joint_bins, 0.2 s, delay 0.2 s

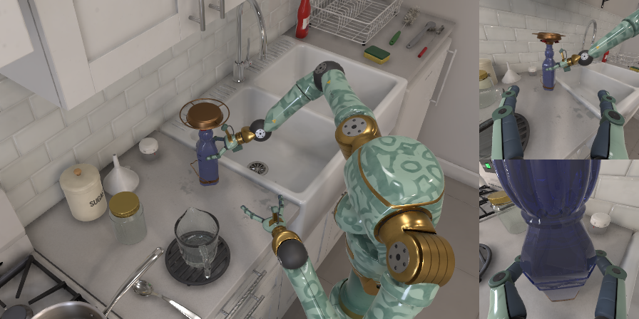R joints 65 96 -106 103 -67 -22 -115, 369 -445 140, 92 -4 -38, -4 -100 0, 54, tips 0 -34 96, 0 31 96. L joints 22 20 -56 127 -134 32 -102, 261 -143 224, 21 -98 -7, -98 -21 0, 83, tips 0 50 96, 0 -49 97. Torso joints 524. Camera 439 616 1128, -11 -71 -70, -99 15 1

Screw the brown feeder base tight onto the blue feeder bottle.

122 131 128 146 135 121 111 122 128 128 128 128 128 128 128 128 128 128 128 128 128 255 128 128 128 128 128 128 128
